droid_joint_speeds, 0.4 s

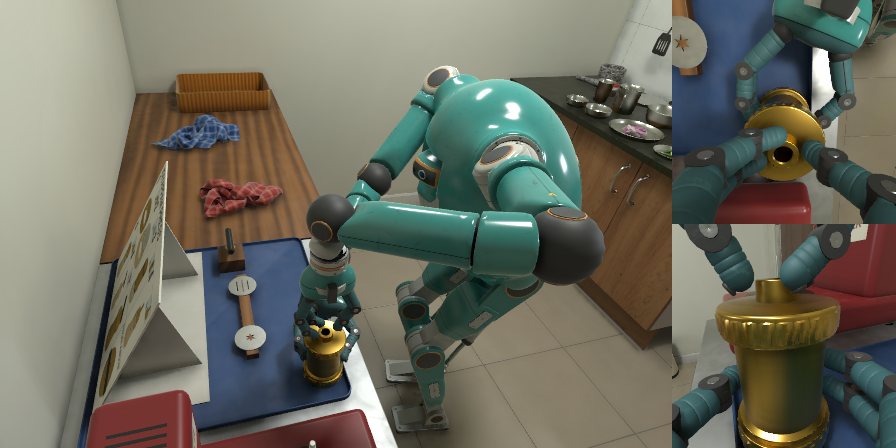R joints 74 -15 -55 48 102 -14 21, 415 428 58, 13 98 -15, 99 -13 1, 57, tips 0 -39 145, 12 35 147, -12 35 146. L joints 76 105 -58 111 -77 81 -145, 416 432 137, -1 -2 -100, -99 -14 2, 19, tips 0 23 146, 12 -6 146, -12 -21 146. Torso joints 419. Camera 463 943 737, -8 -80 -59, -100 5 7

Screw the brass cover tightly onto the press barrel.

[0.00, 0.00, 0.00, 0.00, 0.00, 0.00, 0.01, 0.67, 0.000, 0.000, 0.000, 0.000, 0.000, 0.000, 0.000, 0.000, 0.000, -0.05, 0.00, 0.06, 0.01, 0.00, -0.01, 2.01, 0.31, 0.000, 0.057, 0.000, 0.000, -0.090, -0.003, 0.000, -0.058, 0.001, 0.000]
